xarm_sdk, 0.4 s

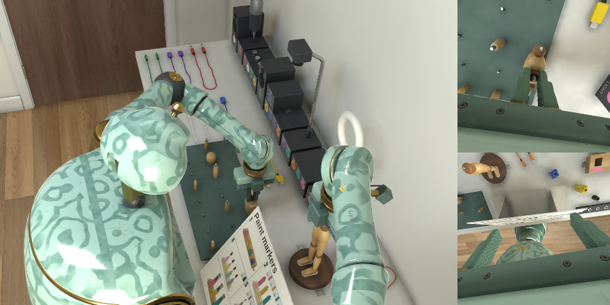R 412 -131 455, 0 0 -100, 0 -100 0, 110. L 443 287 83, 0 0 -100, 100 -8 0, 13. Base. Camera 1 -618 1322, 26 64 -72, 94 -33 4
right.set_servo_cartesian([411.7, -130.9, 455.2, 179.9, 0.2, 0.1])
right.set_gripper_position(850)
left.set_servo_cartesian([442.9, 287.0, 83.5, -179.9, -0.1, 85.6])
left.set_gripper_position(100)
base.move(0.0, 0.0, 0.0)

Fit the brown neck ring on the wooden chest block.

right.set_servo_cartesian([411.6, -131.1, 455.2, 179.9, 0.2, 0.1])
left.set_servo_cartesian([442.8, 287.1, 80.2, -180.1, -0.1, 85.6])
left.set_gripper_position(2)
base.move(0.2, -0.2, 0.0)
